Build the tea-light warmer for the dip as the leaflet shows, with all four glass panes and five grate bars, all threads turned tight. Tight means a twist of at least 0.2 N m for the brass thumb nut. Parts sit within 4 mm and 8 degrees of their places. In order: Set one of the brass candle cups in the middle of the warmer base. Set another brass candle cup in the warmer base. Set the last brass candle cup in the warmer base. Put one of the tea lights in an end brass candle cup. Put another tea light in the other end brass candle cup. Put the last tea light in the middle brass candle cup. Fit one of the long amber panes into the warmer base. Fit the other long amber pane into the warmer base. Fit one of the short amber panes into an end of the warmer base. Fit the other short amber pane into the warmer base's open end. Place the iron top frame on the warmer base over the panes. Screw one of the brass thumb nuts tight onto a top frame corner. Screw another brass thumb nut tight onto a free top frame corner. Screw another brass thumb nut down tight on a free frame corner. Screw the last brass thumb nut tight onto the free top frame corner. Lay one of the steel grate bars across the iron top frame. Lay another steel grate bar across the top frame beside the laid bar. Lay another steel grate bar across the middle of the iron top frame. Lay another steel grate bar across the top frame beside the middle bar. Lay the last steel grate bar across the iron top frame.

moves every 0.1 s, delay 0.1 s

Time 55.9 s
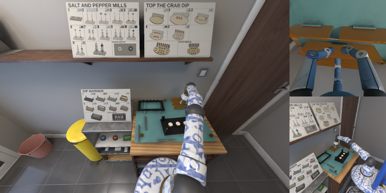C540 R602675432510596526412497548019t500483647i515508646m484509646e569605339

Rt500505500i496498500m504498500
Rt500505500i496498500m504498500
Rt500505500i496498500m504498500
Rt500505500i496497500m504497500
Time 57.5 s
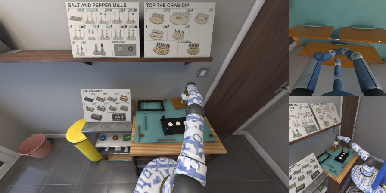C540 R602673431510596525412497548000t500493646i506502646m490506647e569604339

R495467487500499500500
R492468475498499500500t500517490i479490485m520486485
R488472466497499501500t500518489i477489483m522485483
R485477458496499501500
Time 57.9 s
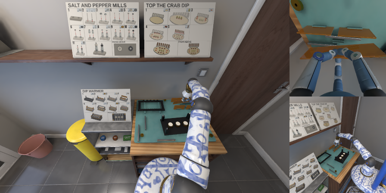C540 R599660424510596524412498547000t500494646i506502646m492506646e570588334

R484480454496498501500
R483482452496498501500
R482483450495498501500
R482484450495498501500
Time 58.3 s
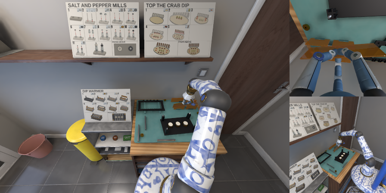C540 R592652405509597521411499545000t500494646i506502646m492506646e567565320

R482485450495498501500
R483484450495498501500
R483485451495498501500
R483487452495499501500
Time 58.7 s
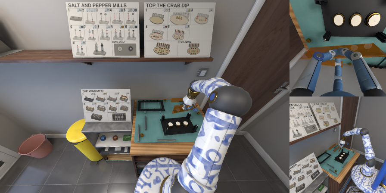C540 R585646384508598515409501542000t500494646i506502646m492506646e562550305

R483489453495499501500
R484494456495498501500
R486501460496498501500
R489510467497499501500
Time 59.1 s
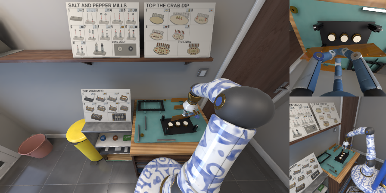C540 R577643364507599510409502541000t500494646i506502646m492506646e555541291

R491518475497499501500
R495521486
R498520493
R499512498
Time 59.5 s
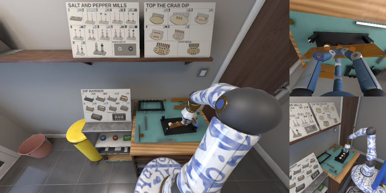C540 R574652355506600508408502539000t500494646i506502646m492506646e553540288

hold
hold
hold
R500500499499505501500
R500501498499509501500
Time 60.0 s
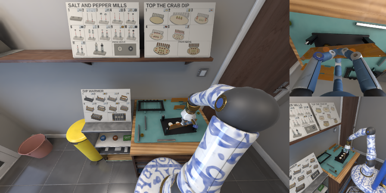C540 R574653355506600507408502539000t500494646i506502646m492506646e553540288

R500502498499510501500
R500503499500509501500
R500502499500506500500
hold
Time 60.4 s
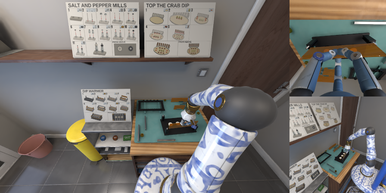C540 R574654354505600506414501551000t500494646i506502646m492506646e553541289

R500499500
hold
hold
R500501500
